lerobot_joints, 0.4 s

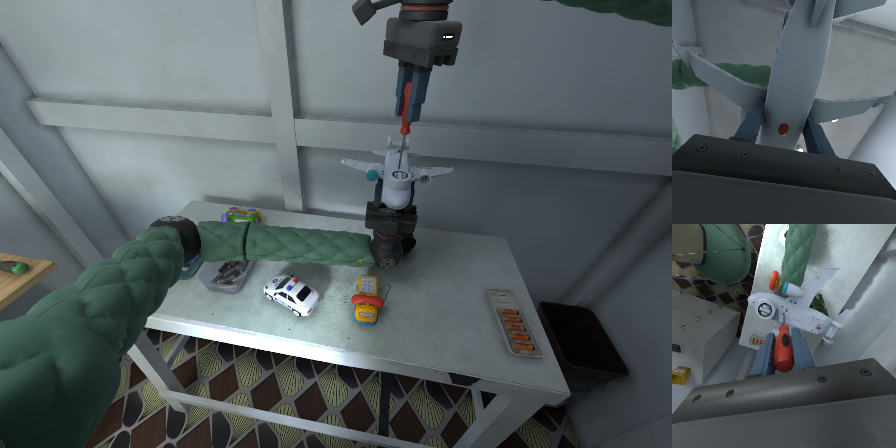R joints 113 33 -84 111 114 -100 138, 627 -27 541, 2 0 -100, 84 55 1, 22. L joints 66 27 -92 106 -114 -96 99, 650 -28 397, 0 0 100, 0 100 0, 51. Torso joints 664. Base. Head 9 39. Camera 149 13 683, 76 13 -64, 16 -99 0
{"right_j1.pos": 113.2, "right_j2.pos": 32.9, "right_j3.pos": -83.7, "right_j4.pos": 111.2, "right_j5.pos": 113.8, "right_j6.pos": -99.7, "right_j7.pos": 138.2, "right_grip.pos": 20, "left_j1.pos": 66.4, "left_j2.pos": 27.0, "left_j3.pos": -91.8, "left_j4.pos": 106.0, "left_j5.pos": -114.4, "left_j6.pos": -96.2, "left_j7.pos": 99.3, "left_grip.pos": 47, "t1.pos": 664.0, "forward.pos": 0.0, "left.pos": 0.0, "turn_left.pos": 0.0, "pan.pos": 9.4, "tilt.pos": 39.0}

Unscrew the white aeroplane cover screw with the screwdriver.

{"right_j1.pos": 108.7, "right_j2.pos": 32.7, "right_j3.pos": -79.2, "right_j4.pos": 111.8, "right_j5.pos": 111.6, "right_j6.pos": -102.5, "right_j7.pos": 101.9, "right_grip.pos": 0, "left_j1.pos": 66.3, "left_j2.pos": 27.0, "left_j3.pos": -91.8, "left_j4.pos": 105.9, "left_j5.pos": -114.5, "left_j6.pos": -96.3, "left_j7.pos": 99.3, "left_grip.pos": 38, "t1.pos": 665.3, "forward.pos": 0.0, "left.pos": 0.0, "turn_left.pos": 0.0, "pan.pos": 9.4, "tilt.pos": 39.0}
